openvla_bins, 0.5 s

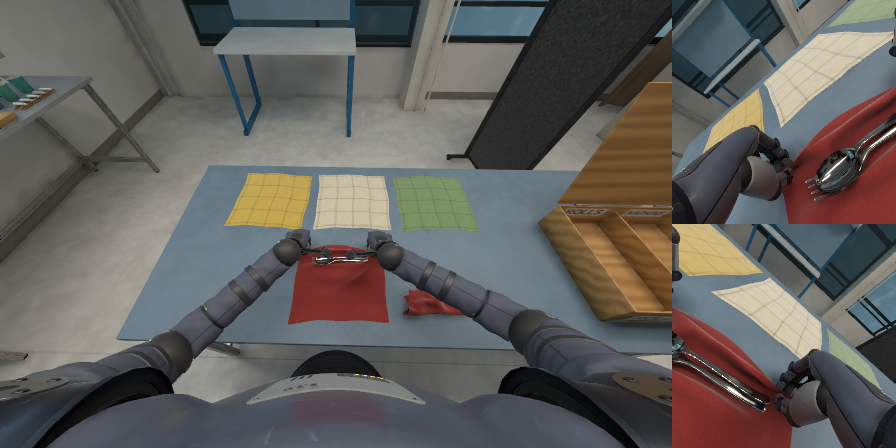R 125 98 794, 0 53 85, -1 -85 53, 4, tips 16 41 122, 21 58 124, 4 60 125, -12 58 122, -28 59 109. L -106 92 798, 1 54 84, -5 84 -54, 0, tips 16 -43 122, 21 -57 124, 4 -58 124, -12 -54 122, -27 -57 110. Base. Head 0 54. Camera 715, 0 -58 -81

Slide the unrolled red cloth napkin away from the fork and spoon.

128 129 126 136 128 128 1 128 129 128 128 128 128 128 128 128 128 128 128 128 127 128 128 128 128 128 128 128 1 128 128 128 128 128 128 128 128 128 128 128 128 128 128 128 128 128 128 128 128
